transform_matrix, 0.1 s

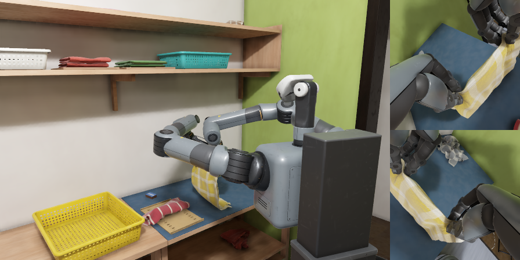R 477 147 200, -5 13 -99, 60 -79 -13, 0, tips 19 41 123, 24 58 124, 6 53 126, -13 48 121. L 609 200 200, -5 13 -99, -9 99 13, 0, tips 16 -40 124, 24 -53 126, 6 -52 126, -13 -48 121. Base. Camera -714 583 663, 94 -26 -20, -27 -96 -2
right matrix: 0.796 0.604 -0.049 0.477 0.604 -0.786 0.127 0.147 0.038 -0.131 -0.991 0.200; gripper: 0.000; thumb: 0.019 0.041 0.123; index: 0.024 0.058 0.124; middle: 0.006 0.053 0.126; ring: -0.013 0.048 0.121
left matrix: -0.995 -0.089 -0.052 0.609 -0.095 0.987 0.128 0.200 0.040 0.132 -0.990 0.200; gripper: 0.000; thumb: 0.016 -0.040 0.124; index: 0.024 -0.053 0.126; middle: 0.006 -0.052 0.126; ring: -0.013 -0.048 0.121
base: 0.000 0.000 0.000

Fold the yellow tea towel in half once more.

right matrix: 0.796 0.602 -0.063 0.470 0.603 -0.781 0.165 0.163 0.050 -0.169 -0.984 0.184; thumb: 0.019 0.057 0.117; index: 0.023 0.050 0.121; middle: 0.006 0.044 0.122
left matrix: -0.994 -0.087 -0.064 0.602 -0.096 0.981 0.166 0.215 0.048 0.171 -0.984 0.185; thumb: 0.019 -0.060 0.116; index: 0.023 -0.040 0.120; middle: 0.006 -0.041 0.121; ring: -0.013 -0.047 0.121
